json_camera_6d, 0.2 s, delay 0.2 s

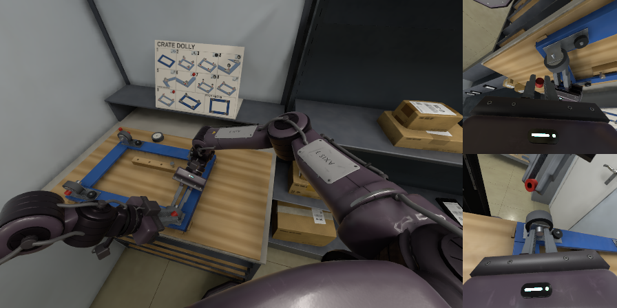R -188 176 599, -41 89 -20, -88 -44 -15, 16. L -178 184 504, 42 26 87, -65 -58 49, 17. Base. Camera 642, 0 -67 -74
{"right": {"position": [-0.188, 0.176, 0.599], "rotation": [0.216, -0.112, -0.970, -0.884, -0.443, -0.146], "gripper": 0.016}, "left": {"position": [-0.178, 0.184, 0.504], "rotation": [-0.632, 0.771, 0.079, -0.648, -0.582, 0.491], "gripper": 0.017}, "base": [0.000, 0.000, 0.000]}

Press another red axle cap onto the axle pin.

{"right": {"position": [-0.189, 0.177, 0.598], "rotation": [0.218, -0.114, -0.969, -0.884, -0.444, -0.146], "gripper": 0.000}, "left": {"position": [-0.217, 0.196, 0.502], "rotation": [-0.268, 0.934, -0.236, -0.892, -0.149, 0.426], "gripper": 0.000}, "base": [0.000, 0.000, 0.000]}
